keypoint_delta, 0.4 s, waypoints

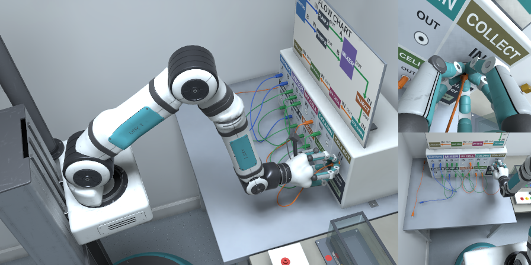R 286 1006 802, 94 18 28, 21 30 -93, 6, tips 0 -11 143, 11 -3 143, 6 9 143, -6 9 143, -10 -4 143. Camera 1170, -7 72 69, 99 10 0

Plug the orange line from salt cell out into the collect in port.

R505500502496494519505506482t500525480i466511468m479471467r520471468l534512467
